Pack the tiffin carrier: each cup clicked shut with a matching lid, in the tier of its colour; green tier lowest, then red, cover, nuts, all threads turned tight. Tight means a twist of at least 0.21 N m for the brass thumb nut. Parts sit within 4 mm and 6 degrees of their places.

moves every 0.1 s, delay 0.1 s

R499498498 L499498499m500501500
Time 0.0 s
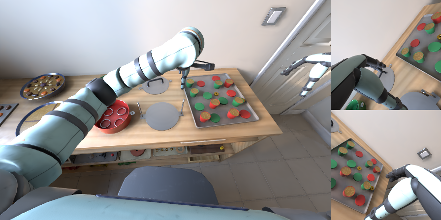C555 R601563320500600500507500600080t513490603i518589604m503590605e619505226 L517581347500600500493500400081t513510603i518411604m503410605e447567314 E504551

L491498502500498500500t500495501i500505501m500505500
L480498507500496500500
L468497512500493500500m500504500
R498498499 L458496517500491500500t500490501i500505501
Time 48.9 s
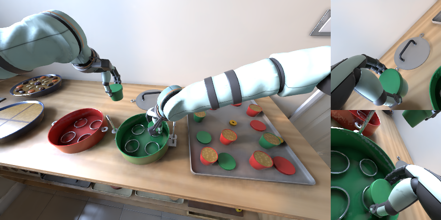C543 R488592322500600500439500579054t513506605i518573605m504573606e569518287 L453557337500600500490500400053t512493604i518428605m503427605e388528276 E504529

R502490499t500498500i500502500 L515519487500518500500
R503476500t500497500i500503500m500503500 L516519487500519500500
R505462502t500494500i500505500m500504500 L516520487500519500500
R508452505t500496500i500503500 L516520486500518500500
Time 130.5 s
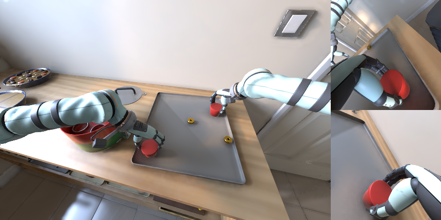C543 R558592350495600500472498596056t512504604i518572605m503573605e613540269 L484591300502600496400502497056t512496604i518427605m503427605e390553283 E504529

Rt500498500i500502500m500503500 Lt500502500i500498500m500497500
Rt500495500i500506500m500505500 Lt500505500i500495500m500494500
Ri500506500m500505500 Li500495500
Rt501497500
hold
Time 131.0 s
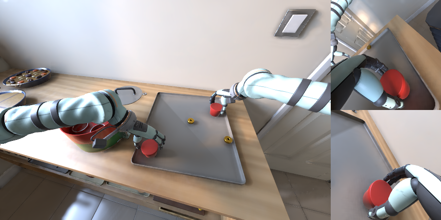C544 R558592350495600500472499596065t512500604i518578605m503578605e613540269 L484592300502600496400502497066t512500604i518422605m503422605e390553282 E504529

hold
R500497499 L500498499
R500496499 L500496499
R500491499500500497500 L499491499502500501500
R500487497500500495500 L498487498504500502500
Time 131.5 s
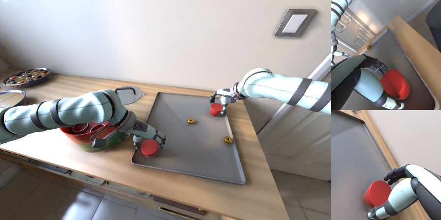C544 R558591350495600500472499596068t513499604i518579605m503579605e613539269 L484591300502600496400502497068t512501604i518421605m503421605e390553282 E504529

R500488492499500496500 L494489498503500503500
R502491487498500498500 L488492498501500503500
R505495481496500498500 L481495498500500504500
R506497477495500498500 L477498498500500505500
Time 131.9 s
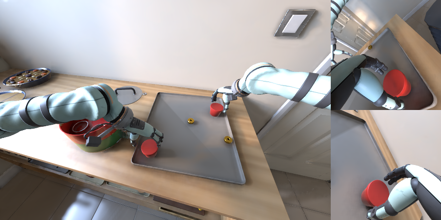C544 R559587347500600499472502596068t513499604i518579605m503579605e613536268 L482587299499600500400499497068t512501604i518421605m503421605e389549281 E504529

R504501482 L483501498500500504500
R501505491498500500500 L492505498
R500508497 L497508500
R500509499 L499509500
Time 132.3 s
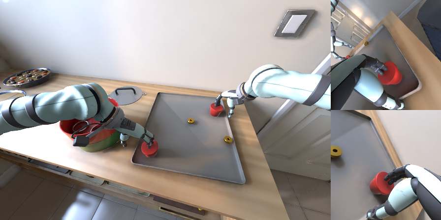C543 R561588340502600494472507596068t513499604i518579605m503579605e616535265 L474588299493600500400493497068t512501604i518421605m503421605e385547278 E504529

R500510499i499500500 L499510500i499500500
R500512500m500500501 L500512500
R501512501
R501510501m501500502 L500510501m502499501
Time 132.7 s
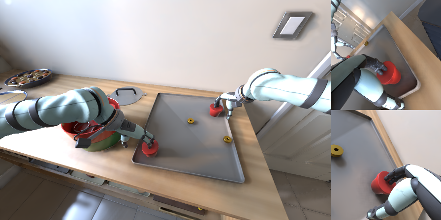C543 R561590342501600496472504596068t513499604i518580605m503580604e616537267 L475590300496600501400496497068t512501604i517421605m502421604e385549279 E504529

R501503501m501500502 L500503501m502499502
R501496501 L500496501
R501492502m501500502 L502492501m502499502
R499491503499500500500m501502501 L505491499500500502500
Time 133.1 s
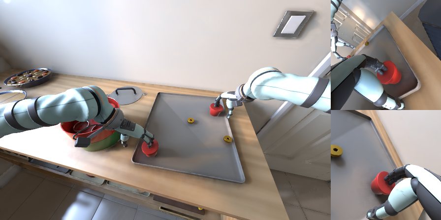C543 R561589341501600495472505596067t513499604i517579605m504578605e616536266 L474589300495600500400495497068t512501604i517421605m504421605e385548277 E504529

R496492510502500500500m500501500 L513493497500500499500m499500500
R494496518505500501500e490501512 L521496498500500496500m499501499
R494501519505500501500m499500499 L521501500500500496500
R496505514503500501500 L516505500500500497500
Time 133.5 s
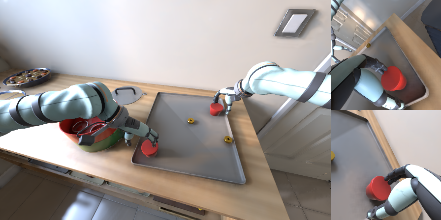C543 R560587346501600497472503596068t513499604i517579605m504580606e614535268 L480587299497600500400497497068t512501604i517421605m504420606e388548281 E504529

R498511507 L508511499
R499514501501500500500 L502515499501500499500
R500509498 L500510498
R500503498
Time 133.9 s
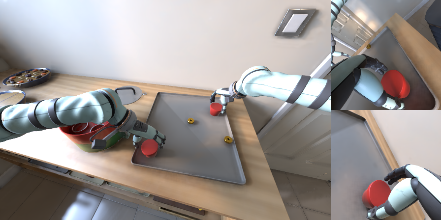C544 R558591350500600500472500596068t513499604i517579605m503580605e612538270 L484591299500600500400500497068t512501604i517421605m504421605e391552283 E504529

hold
hold
R499499500t500503500i500498500m500497500 L500499500t501496500i500503500m500503500
R499499501t500505500i500495500m500495500 Lt501494500i500505500m500505500
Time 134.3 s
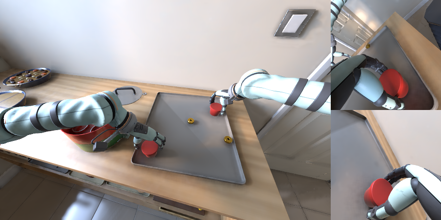C544 R558592350500600500472500596068t513499604i517579605m503580605e612539270 L484592299500600500400500497068t512501604i517421605m504421605e390553283 E504529

Rt500505500m500495500 L500499500t500494500i500505500m500505500
Rt500505500i500495500m500495500 Lt500494500i500505500m500505500
Rt500505500i500495500m500495500 Lt500494500i500505500m500505500
Rt500505500i500495500m500495500 Lt500499500i500501500m500505500
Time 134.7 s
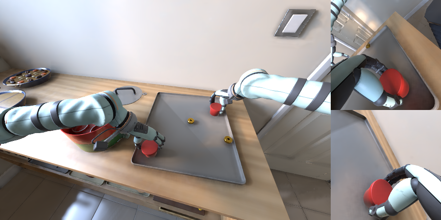C544 R558593350500600500472500596056t513505604i517574605m503574605e612539270 L484592300500600500400500497056t513495604i517426605m504427605e391553283 E504529

Rt500503500i500499500m500499500 Lt500496500i500502500m500501500
Rt500509500i500496500m500498500 Lt500489500i500506500m500502500
Rt500516499i500492500m500496499 Lt501482499i500510500m500504499
R499497499t501518499i500490500m500495499 L499498499500499500500t501482499i500511500m500505499
R497487498t501518498i500488499m500493499 L499492500500495500500t501482498i500512499m500507499
R492476495 L499484502500490500500
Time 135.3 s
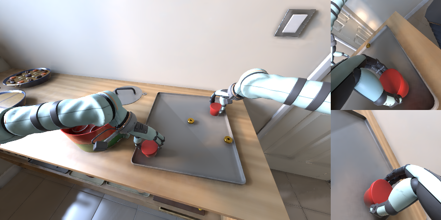C544 R558592350500600500472500596052t513507605i518572605m503573605e612539270 L484592300500600500400500496053t513493605i518427605m503427605e390553282 E504529

R480471489m501492499 L498479507500486500500
R468470484 L496477513500483500500
R462471482 L494479518500481500500
R461472482 L492481521500481499500
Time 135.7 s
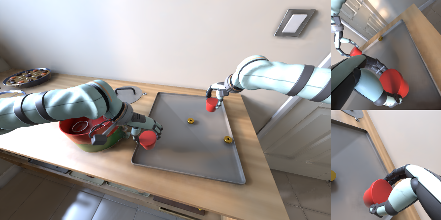C544 R548580346500600500472500596052t513507604i518571605m503572605e609533271 L483584305500600500404500474053t513493604i518428605m503428605e390547282 E504529

R461472482 L492481523500481499500
R462472482 L493481523500481500500
R462472481500499500500 L493481523501481501500
R461472481 L493480523501481500500
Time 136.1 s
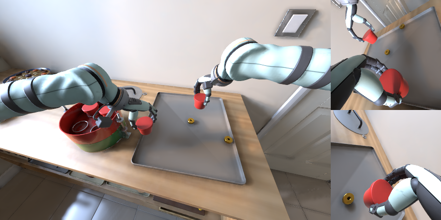C544 R531568338500600500472500596052t513507604i518571605m504572605e602526275 L480576315500600499415500447053t513493604i518428605m503428605e390541281 E504529

R461472481 L493480523501481500500
R462472481e473478506 L493481522500481500500
R463472481e470476504 L493481522500482500500
R464473482e470480504 L493481522501482500500
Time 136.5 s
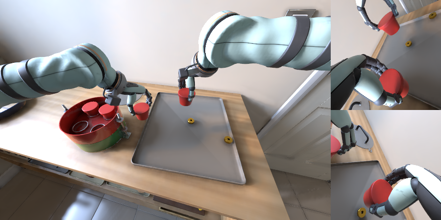C544 R514557330501600500471500596052t513507604i518571605m504572605e592516278 L476568326501600499434500425053t513493604i518428605m503428605e392535282 E504529

R471478485 L494481522501481501500
R480484490 L494481523501481501500
R490492494 L495481523501481500500
L495481522500482500500
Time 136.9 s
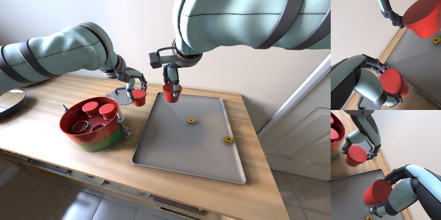C544 R503549325501600500471500596052t513507604i518571605m504572605e581509278 L473560336500600500458500409053t513493604i518428605m503428605e396530284 E504529

L495484517500485500500
L497488512501489500500
L498493506501494501500
hold
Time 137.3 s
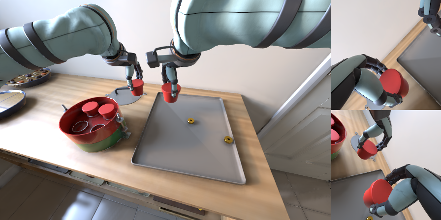C544 R502549325500600500471500596052t513507604i518571605m504572605e580508278 L471555344501600500477500403053t513493604i518428605m503428605e401526285 E504529

L501498498
L501498498
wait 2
L501498498
R502497498
hold
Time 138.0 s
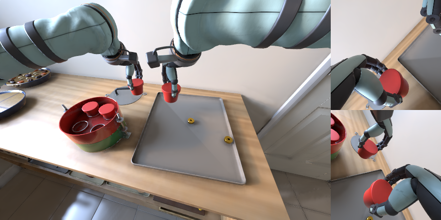C544 R502549325500600500471500596052t513507604i518571605m504572605e580508278 L471555344500600500478500403053t513493604i518428605m503428605e401525286 E504529

R501498499
R500499499
L501498499
hold
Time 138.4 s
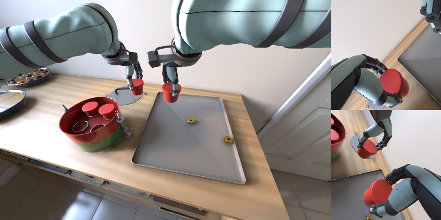C544 R503549325500600500471500596052t513507604i518571605m504572605e581508278 L471555344500600500478500403053t513493604i518428605m503428605e401525286 E504529

hold
B500503502
B500513509
B499527519
B499540529
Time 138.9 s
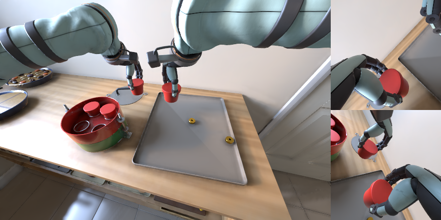C544 R502549325500600500471500596052t513507604i518571605m504572605e579508278 L471554344499600500478500403053t513493604i518428605m503428605e399525286 E504529

B499550536
B498557540
Li498512499m501507499 B497560542
B497559542
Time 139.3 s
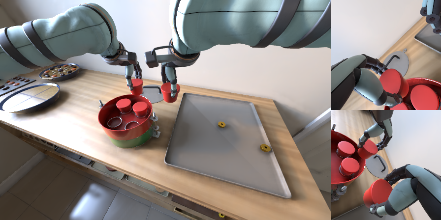C544 R502549325501600500471500596052t513507604i518571605m504572605e580508278 L471555344500600500478500403053t513493604i518428605m503428605e401525285 E504529

B498554539
B499546534
L504498499500500500500 B499535526
Rt502518498i499489499m500493499 B499522516
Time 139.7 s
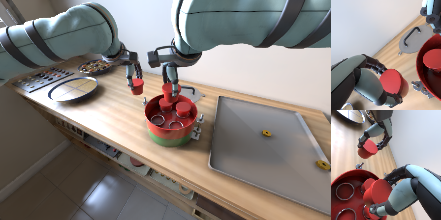C544 R503549325501600500471500596052t513507604i518571605m504572605e582508278 L472555344500600500478500403053t513493604i517428605m504428605e403525286 E504529

hold
hold
L505498498
hold
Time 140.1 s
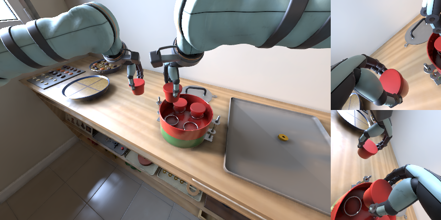C544 R504549325500600500471500596052t514507604i518571605m503572605e583508278 L473555344500600500478500403053t513493604i517428605m504428605e403525286 E504529

hold
hold
hold
Rt500517498m501493499
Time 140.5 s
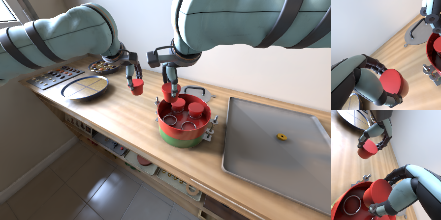C544 R503549325501600500471500596052t514507604i518572605m503572605e581508278 L471555344500600500478500403053t513493604i517428605m504428605e402525285 E504529

Lt499482498m501506499
hold
hold
hold
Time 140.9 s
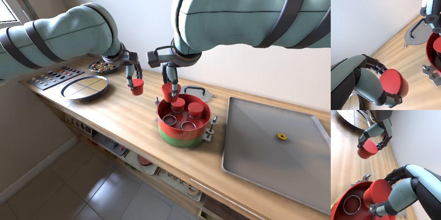C544 R503549325500600500471500596052t514507604i518571605m504572605e580508278 L471555344500600500478500403053t512493604i517428605m504428605e401525286 E504529

hold
hold
R501511498
R500525498t499517498 Lt502482498
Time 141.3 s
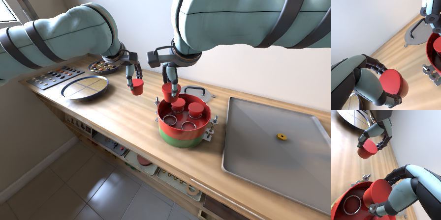C544 R503549325500600500471500596052t514507604i518571605m504572605e581508278 L471555344500600500478500403053t511493604i517428605m504428605e401525286 E504529

R500536499500499500500
R500542499
R500537498
R500526498
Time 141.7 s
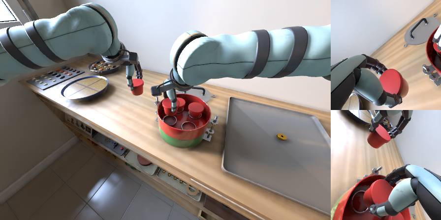C544 R503566325501600500470500596052t513507604i518571605m504572605e582515282 L471555344500600500478500403053t512493604i517428605m504428605e401525286 E504529

R500513497
R500503498
hold
hold
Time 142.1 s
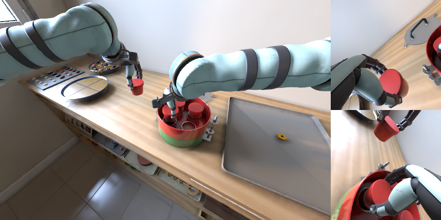C544 R502572325500600500470500596052t513507604i518571605m504572605e582519284 L471555343500600500478500403053t512493604i517428605m504428605e401525286 E504529

R500501499
R500505499
R500507498
R500507498
R500506499
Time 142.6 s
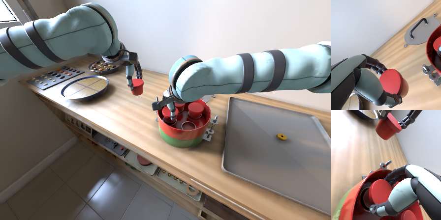C544 R502574324500600500470500596052t513507604i518571605m504572605e581520284 L471555344500600500478500403053t512493604i517428605m504428605e401525286 E504529

R501505499
hold
hold
hold
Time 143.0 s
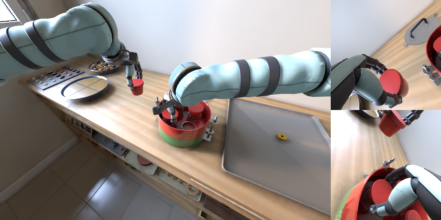C544 R502577324500600500470500596052t513507604i518571605m504572605e581521285 L471555343500600500478500403053t512493604i517428605m504428605e401525286 E504529

R500499499t500509500i499495500m500497500
Rt501500500i500499500m500499500
Rt500499500i500501500m500501500
Rt500499500i500502500m500502500
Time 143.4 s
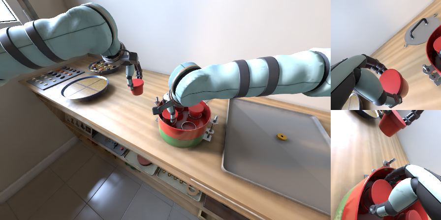C544 R502577325500600500470500596054t513505604i518572605m504572605e581521285 L471555344500600500478500403053t512493604i517428605m504428605e401525286 E504529

Rt500499500i500502500m500503500
Rt500498500i500503500m500503500
Rt500495500i500505500m500505500
hold
Rt500498500m500502500
hold
L505499496500503500500
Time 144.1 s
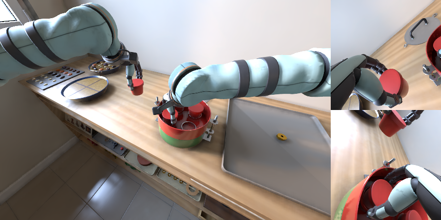C544 R502577325500600500470500596066t513500604i518578605m503579605e581521285 L471555344500600500478500403053t512493604i517428605m504428605e401525286 E504529

R501497499 L514500490500507500500
R503491499 L524502485500512500500t502482498i500512499m500506499
R508480499 L532503481500516500500
R519474500 L536503478500519500500
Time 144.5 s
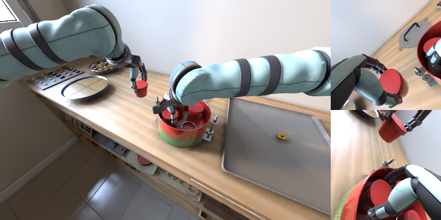C544 R502576325500600500470500596066t513500604i518578605m503579605e582521284 L477556340500600500468500405053t513493604i517428605m504428605e403526287 E504529

R533474502 L537504477500520500500
R543475503 L537504478500519500500
R547476503 L537504478500519500500
R547477503 L536504478500519500500
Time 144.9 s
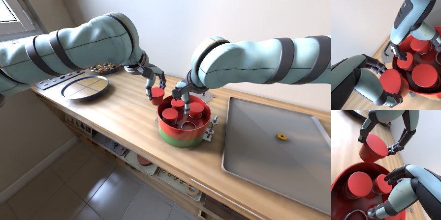C544 R515565326500600500470500595066t513500604i518578605m503579605e593517278 L493558331500600500442500418053t513493604i517428605m504428605e409528291 E504529

R546478504 L536504478500519499500
R541480503500500500500 L535505478500519499500
R531484502 L534505479500519500500
R519489501 L530509481500519500500
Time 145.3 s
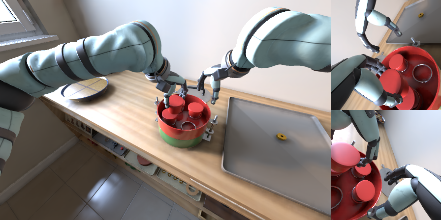C544 R535556328500600500470499595066t513500604i518578605m503579605e606518267 L508561322500600500421500439053t513493604i517428605m504428605e418532296 E504529

R508495500 L524515485500519499500
L515519490500517499500
L506520495500513500500
L501514498500508500500
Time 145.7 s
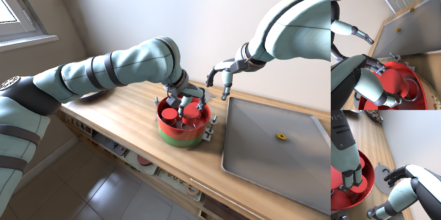C544 R540554328500600500470500595066t513500604i518578605m503579605e609518264 L519568316500600500407500463053t513493604i517428605m504428605e426539300 E504529

L499505498
hold
hold
Lt500482498
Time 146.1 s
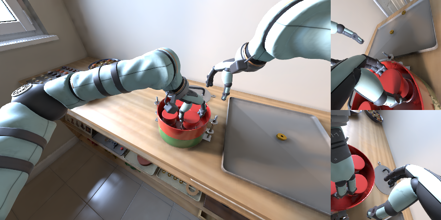C544 R540554328500600500470500595066t513500604i518578605m503579605e609518264 L520572315500600501405500470053t513493604i517428605m504428605e426543300 E504529

hold
hold
R497498499 L498498500
R497498499
L498498499
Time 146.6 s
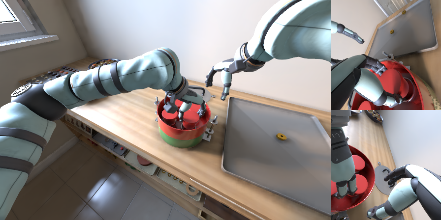C544 R539554328500600500470500595066t513500604i518578605m503579605e609518265 L520572316500600500405500470053t513493604i517428605m504428605e426543300 E504529

hold
hold
L500502498
L500506498
L499508498
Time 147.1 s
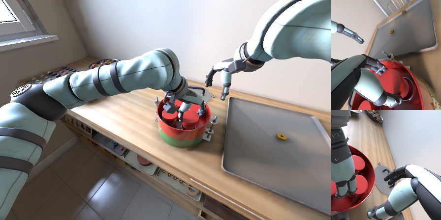C544 R539554328500600500470500595066t513500604i518578605m503579605e608518265 L519572315500600500405500470053t513493604i517428605m504428605e426543300 E504529

L499508499
L500506499
L500504499
L499502499
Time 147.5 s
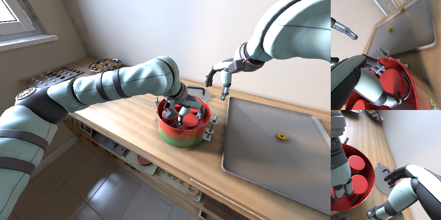C544 R539554328500600500470500595066t513500604i518578605m503579605e608518265 L520576315500600500405500469053t513493604i517428605m504428605e426546300 E504529

hold
hold
R497489504500498500500t500504500i500497500m500497500 Lt500487499i500509500m500505500
R494480512500497500500t500506500i500495500m500495500 Lt500496500i500503500m500502500
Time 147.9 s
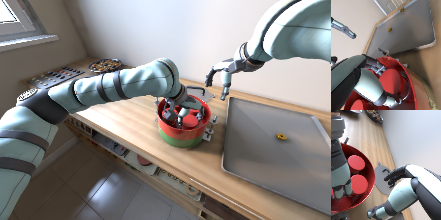C544 R539554329500600500470500595065t513500604i518578605m503578605e608518265 L519577316500600500405500469053t513493604i517428605m504428605e425546300 E504529

R488484526500497500500t500506500i500495500m500495500 Lt500501500i500499500m500499500
R483493538500496500500t499505500i500495500m500495500 L499497499t500501500i500499500m500499500
R481498544500496500500t500504500i500498500m500499500 L497487504500498500500t500501500i500498500m500498500
R481499546501496500500t500509500i500494500m500497500 L493477510500495500500t500502500i500498500m500497500
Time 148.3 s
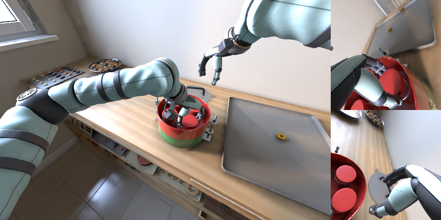C544 R534548342500600499464501593053t513507604i518572605m504572605e601518272 L519576316500600500405500469056t513495604i518426605m503426605e426546300 E504529

R481498545502496500500t500502500i500498500m500499500 L486476522500492500500t500506500i500495500m500495500
R481498544502496500500t500499500i500499500m500498500 L479480535500491500500t500505500i500496500
R481500545501496500500i500502500 L475483541500491499500t500503500
R482503542501496500500 L474484542500491500500
